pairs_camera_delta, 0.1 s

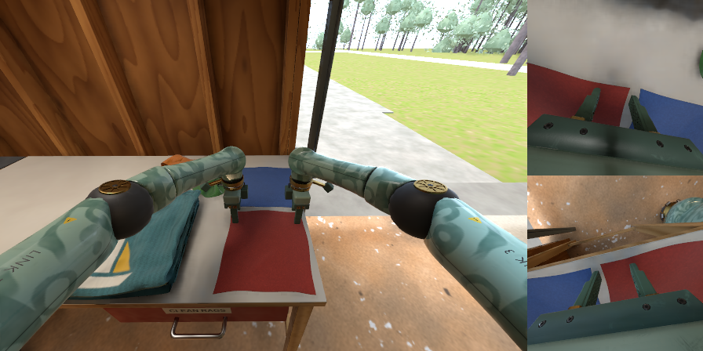R 113 133 649, -1 83 55, 0 55 -83, 52. L -95 132 652, 0 84 55, 0 -55 84, 52. Base. Head 0 36. Camera 1319, 0 -81 -58

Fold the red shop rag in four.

R: position x=+0 y=+3 z=+3 rotation rx=+0.0 ry=+0.0 rz=+0.0 grip=-4 | L: position x=+0 y=+9 z=+4 rotation rx=-0.3 ry=+0.0 rz=-0.1 grip=-4
